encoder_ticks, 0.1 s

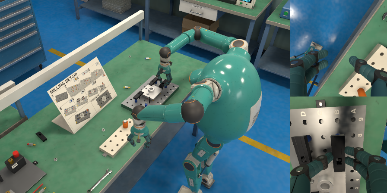R joints 86 36 -77 100 86 -85 -99, 400 -23 90, -2 0 -100, -100 -1 2, 20, tips 0 -18 145, 12 18 146, -12 18 146. L joints 67 130 -91 125 -77 58 35, 198 526 122, 0 0 -100, 87 49 0, 41, tips 0 30 145, 12 -29 147, -12 -29 146. Torso joints 489. Base. Camera -377 1306 1311, 43 -62 -66, -81 -58 1
3031,2454,1176,3191,3031,1083,926,20,0,-18,145,12,18,146,-12,18,146,2816,3532,1008,3472,1167,2707,2445,41,0,30,145,12,-29,147,-12,-29,146,489,0,0,2048

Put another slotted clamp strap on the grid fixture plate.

3025,2452,1172,3189,3025,1088,925,4,0,-3,139,12,7,142,-12,6,142,2816,3532,1008,3472,1167,2707,2445,41,0,29,145,12,-29,147,-12,-29,146,489,0,0,2048
